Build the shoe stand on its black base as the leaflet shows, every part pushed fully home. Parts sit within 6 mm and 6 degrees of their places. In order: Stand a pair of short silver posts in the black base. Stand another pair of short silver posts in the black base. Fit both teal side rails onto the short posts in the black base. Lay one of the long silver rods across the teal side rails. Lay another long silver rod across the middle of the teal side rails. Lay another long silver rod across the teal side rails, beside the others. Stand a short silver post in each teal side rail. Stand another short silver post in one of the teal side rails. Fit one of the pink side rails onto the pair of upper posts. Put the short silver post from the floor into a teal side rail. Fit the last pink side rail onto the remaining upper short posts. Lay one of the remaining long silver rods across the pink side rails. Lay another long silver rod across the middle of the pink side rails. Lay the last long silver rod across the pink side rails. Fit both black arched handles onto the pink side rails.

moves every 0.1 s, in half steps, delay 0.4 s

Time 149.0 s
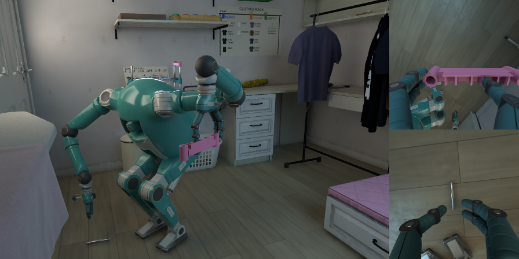C514 R339721613500600500470500595027t500477645i512522647m488522646e309601645 L508566477501600501433501426099t500559646i512443647m488442647e539540536

hold
E529500
hold
hold
hold
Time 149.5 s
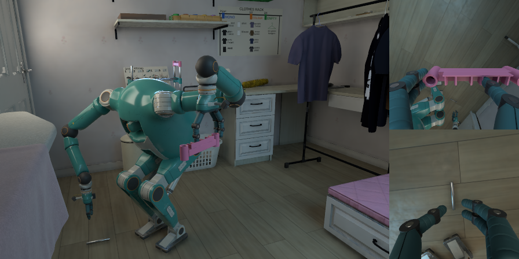C514 R339721613500600500470500595027t500477645i512522647m488522646e309601645 L508566478501600501433501426099t500559646i512443647m488442647e539540537

hold
hold
R500502500 L488514497t500468499i500522500e501490504
L475530493e500478508
R499506498 L461548492e497470505
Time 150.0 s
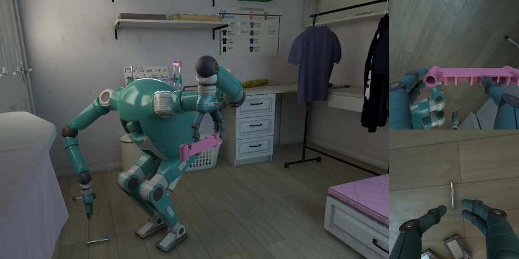C514 R339721613500600500470500595027t500477645i512522647m488522646e309601645 L508566478501600501433501426099t500559646i512443647m488442647e539540536

R497508495498500501500 L449562489e493480494
R496508493 L441570487e491492481
R497510495 L437574488e489500472
R497510495 L437574488e486500465
R497510495 L440574486e482500460
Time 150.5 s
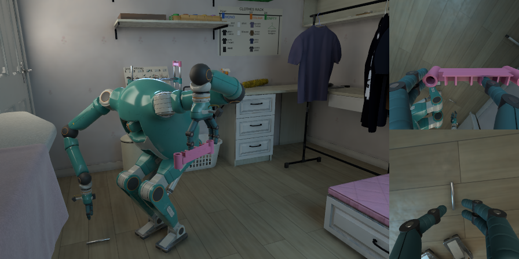C514 R339722612500600500470500595027t500477645i512522647m488522646e310602645 L500576476501600501433502426100t500559646i512443647m488442647e538535536

R497510495 L441570487e480498459
R497508495 L447562490e477498461
R497504495 L460546494e483498471
R499504498 L474530495
L486514496
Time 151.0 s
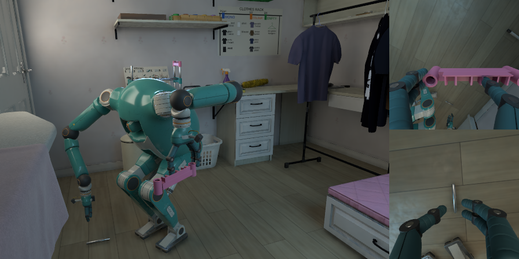C514 R338725611500600499470501595027t500477645i512522647m488522646e311604643 L483596472501600501433502426100t500559646i512443647m488442647e533535526

hold
hold
hold
hold
hold
